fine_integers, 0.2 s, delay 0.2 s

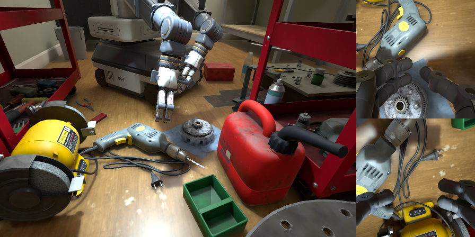R 507 -527 178, 0 -32 -95, 69 -68 23, 53, tips 0 -36 133, 12 35 134, -12 35 134. L 437 -333 193, -24 -54 -81, -67 69 -26, 9, tips 0 14 144, 12 -12 146, -12 -12 146. Camera 814 -897 467, -47 72 -52, 83 56 3
50673,-52682,17770,26305,10554,-1729,5315,0,-3567,13326,1152,3459,13388,-1151,3458,13388,43653,-33274,19276,8934,-24821,6165,925,0,1420,14442,1152,-1215,14576,-1151,-1215,14576

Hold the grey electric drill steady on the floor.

52640,-49940,14873,27652,4683,-342,5290,0,-3572,13353,1152,3409,13376,-1151,3409,13376,43277,-37487,17002,2830,-26292,8903,1289,0,1531,14545,1151,-1459,14655,-1151,-1460,14656
